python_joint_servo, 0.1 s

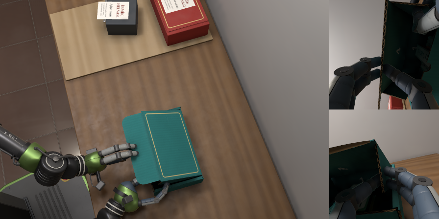R joints 11 -10 60 128 -62 -47, 515 -219 100, 99 -12 2, -11 -98 -15, 0, tips 0 -7 145, 12 7 145, -12 9 146. L joints -59 -5 82 -53 -48 74, 472 -102 155, 98 -20 5, 5 0 -100, 0, tips 0 5 144, 12 -11 147, -12 -11 146. Torso joints 817. Base. Camera 433 -381 1208, 16 31 -94, 89 -46 0
right.servo_j([0.197, -0.179, 1.050, 2.236, -1.079, -0.816])
right.gripper.move(0.000)
right.move_thumb(0.000, -0.007, 0.145)
right.move_index(0.012, 0.007, 0.145)
right.move_middle(-0.012, 0.009, 0.146)
left.servo_j([-1.025, -0.096, 1.423, -0.917, -0.838, 1.290])
left.gripper.move(0.000)
left.move_thumb(0.000, 0.005, 0.144)
left.move_index(0.012, -0.011, 0.147)
left.move_middle(-0.012, -0.011, 0.146)
torso.move(0.817)
base.move(0.000, 0.000, 0.000)

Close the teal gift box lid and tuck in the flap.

right.servo_j([0.197, -0.181, 1.054, 2.237, -1.083, -0.817])
right.move_thumb(0.000, 0.008, 0.137)
right.move_index(0.012, -0.001, 0.142)
right.move_middle(-0.012, 0.001, 0.143)
left.servo_j([-1.025, -0.064, 1.287, -1.122, -0.757, 1.498])
left.move_thumb(0.000, 0.000, 0.142)
left.move_index(0.012, -0.003, 0.143)
left.move_middle(-0.012, -0.003, 0.144)
